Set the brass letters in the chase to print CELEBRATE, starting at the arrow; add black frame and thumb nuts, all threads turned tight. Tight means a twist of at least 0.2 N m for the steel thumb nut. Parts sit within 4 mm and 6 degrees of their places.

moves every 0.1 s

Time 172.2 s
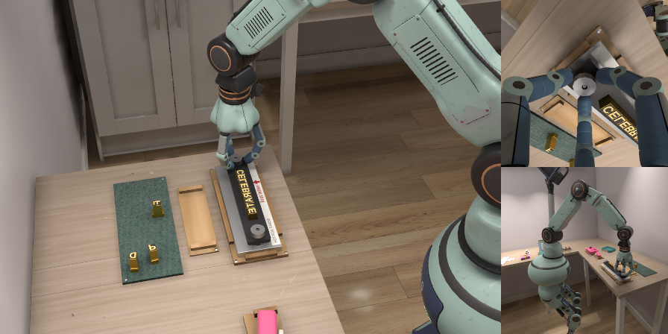C541 R494719504500600500552500415031t500476646i521512647m480512646e545597467

R499500500500501500500
R499500500500502500500t500504500
R500500500500506500500t500504500i500501500m504498500
R500500500500523500500t500504500i500501500m499500500
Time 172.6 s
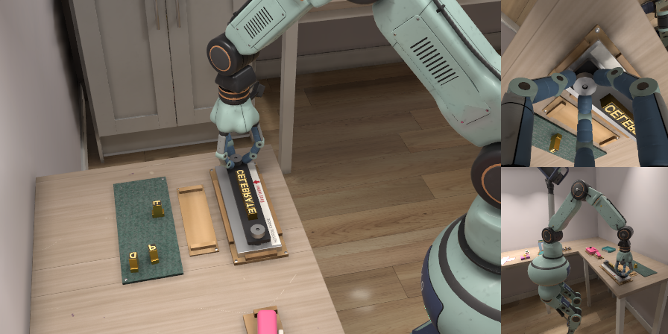C541 R494719504500600500544500410024t500481647i518510647m483510647e545597467

R500500500500540499500t500501500i499500500m501499500
R500500500500549499500t500506497i490494496m509494496
R501500500500549500500t500513493i481489490m517490490
R501500500500550500500t500518490i476487486m522487486
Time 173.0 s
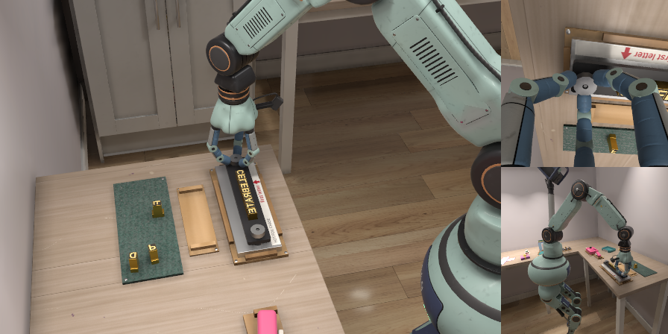C541 R494719505500600500474500403020t500482646i516509646m485508646e545597467

R500500500500550500500i478488486m521489487
R500499499500551500500
R500499499500550500500
R500499499500550500500i479487487
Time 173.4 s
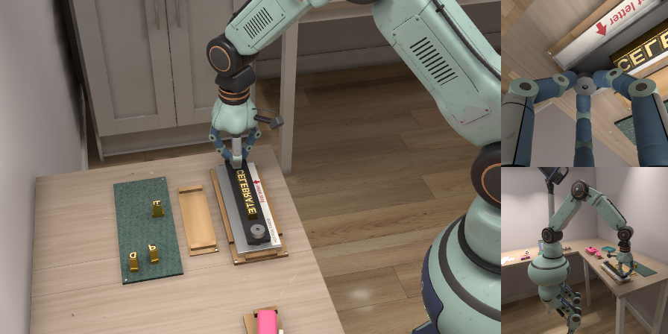C541 R494719505500600500414500449019t500482646i516509646m485507645e545598467

R500499499500550500500
R500499499499550500500
R499499499499551500500
R499499499500551500500
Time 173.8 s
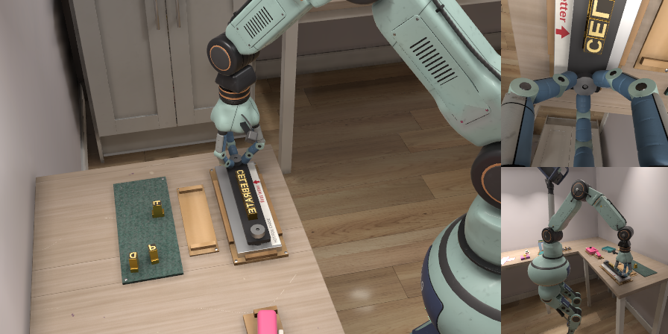C541 R494719505500600500403500523019t500482646i516509646m485507645e545598467

R499499499500549500500m521491488
R499499499500550500500
R499499500500550500500
R499499500500550500500
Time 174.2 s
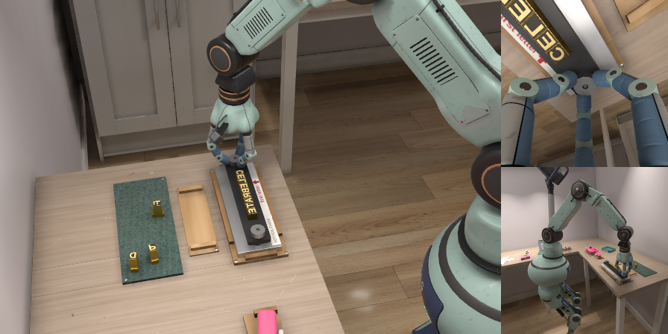C541 R494719504500600500445500583019t500482646i517509646m485508645e545598467

R500499500500549500500t500514493i482489489m517493490
R499499500500541500500t500516492i480488488m519491489
R499499500500531500500t500514493i481489489m516492491
R499499501500527500500t500516492i477490487m517488489
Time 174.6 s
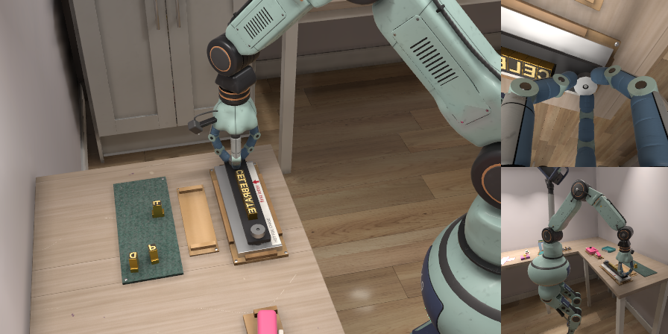C541 R494719504500600500499500600020t500483646i518505646m487511645e545597467

R500499501500527500500t500514493i479494489m514487491
R500499500500527500500t500511495i482499492m510488493
R500499500500527500500t500513494i479499491m511485492
R500499500500527500500t500515493i477498489m514483490
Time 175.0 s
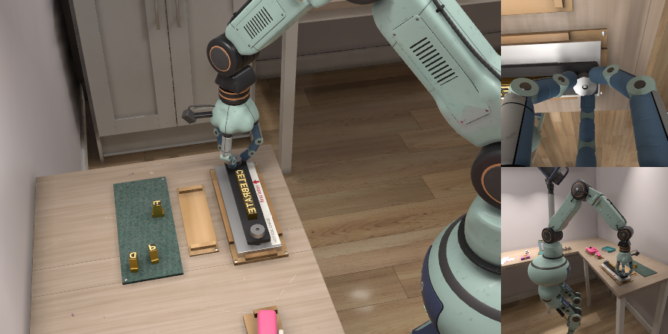C541 R494719504500600500539500592020t500483646i518504646m487512646e545597467

R500499500500527500500t500517491i474497487m515481487
R500499500500527500500i474498487m515480487
R500499501500526500500t500516492i474499487m515479487
R500499500500520500500i474500487m514478487
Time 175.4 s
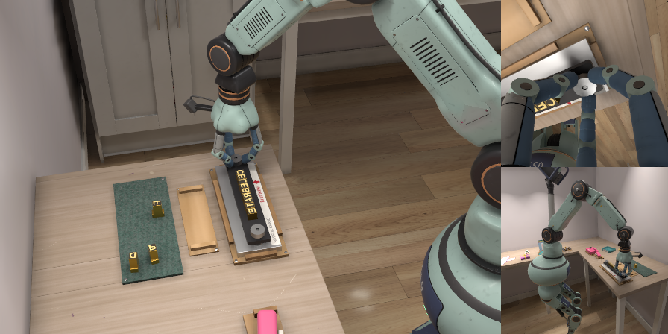C541 R494719504500600500571500571019t500483645i518503645m488513646e545597467

R500499500500513500500i474501488m514477487
R500499500500510500500i473502488m513475487
R500499500500509500500i473503487
R500500500500500500500i473504487m512474486
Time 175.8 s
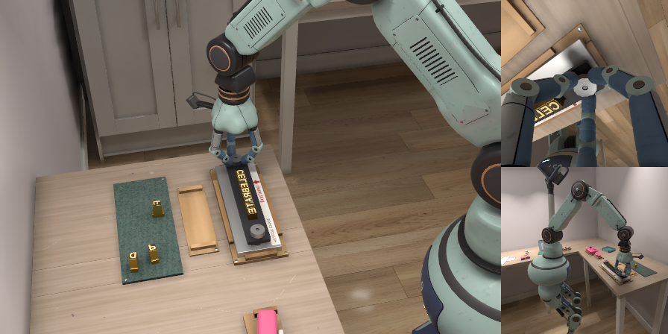C541 R494719504500600500579500562019t500483645i517503645m487514646e545598467

hold
Rt501515492i473505488m512472486
hold
hold
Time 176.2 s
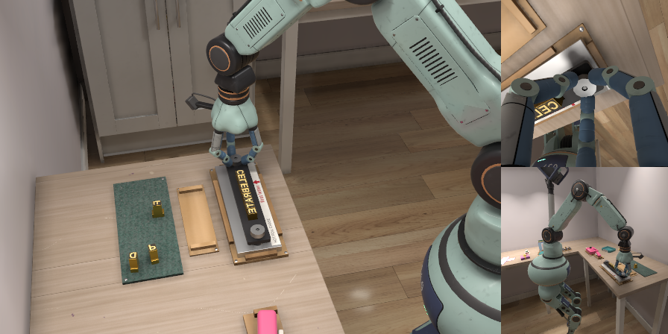C541 R493719504500600500576500565019t500483645i517504645m486513646e545598467

Rt501514493i476502489m515477487
Rt500507497i490499496m508491496
Rt500499500i501500500m499500500
Rt500497500i502502500m497501500
Rt500495500i503503500m495501500
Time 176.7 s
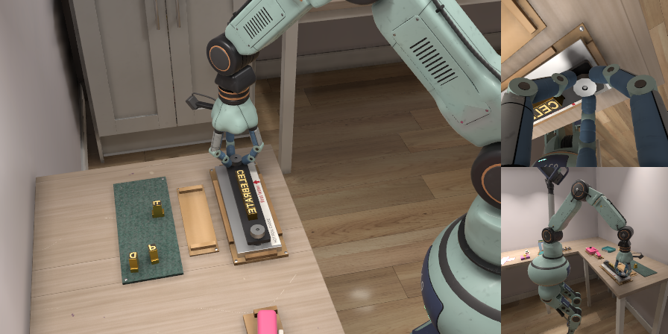C541 R494719504500600500577500564023t500481646i519503646m486515646e545598467

Rt500494500i504507500m493500500
Rt500494501i505508501m493499501
Ri503506501m495499501
Ri501504501
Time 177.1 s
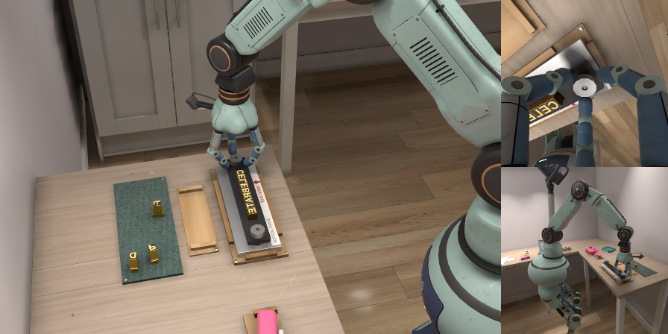C541 R494719504500600500577500564036t500475647i523512646m478514647e545598467

Rm499499500
hold
hold
R500490500t500492500i506504500m493504500
R500478500t500483500i514509500m485509500
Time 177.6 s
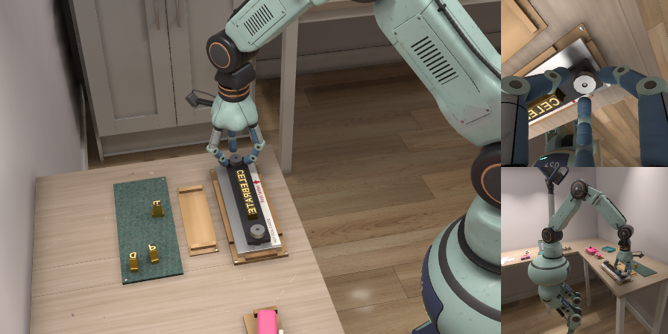C541 R494716504500600500577500564042t500471647i525514647m475515647e545597466

R500465500t500484500m486508500
R500455500
R499450500
R499452500
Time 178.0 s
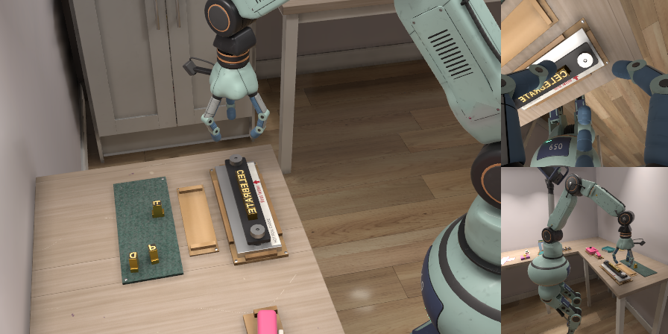C541 R494699504499600500577500564069t500457647i536521647m463521647e552589462

R500461500i501500500
R500473500
R499487500
hold
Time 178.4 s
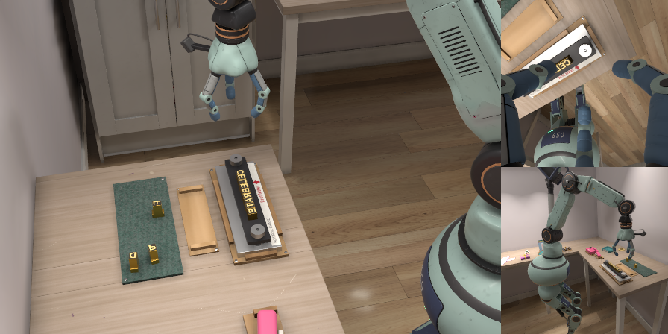C541 R494686504500600500577500564070t500457647i537521647m463522647e556585459

hold
hold
hold
hold
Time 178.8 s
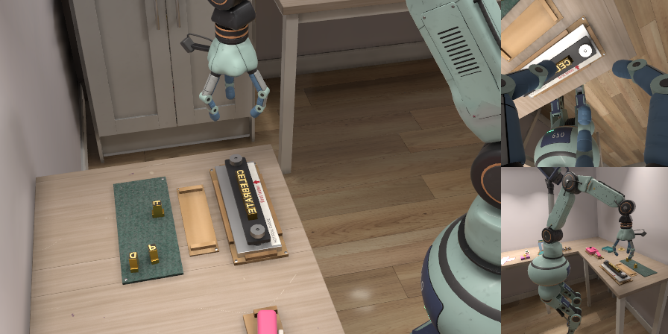C541 R493686504500600500577500564070t500457647i537521647m463522647e556585459

hold
hold
hold
hold
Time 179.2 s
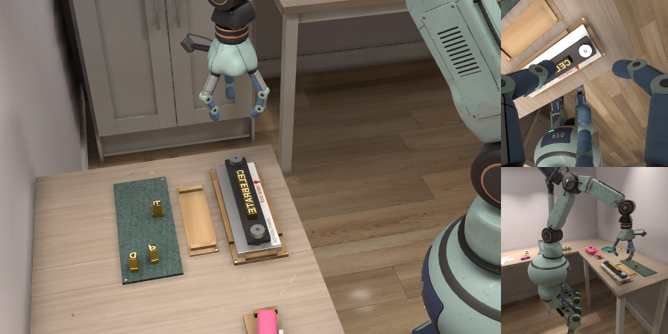C541 R493686504500600500577500564070t500457647i537521647m463522647e556585459

done
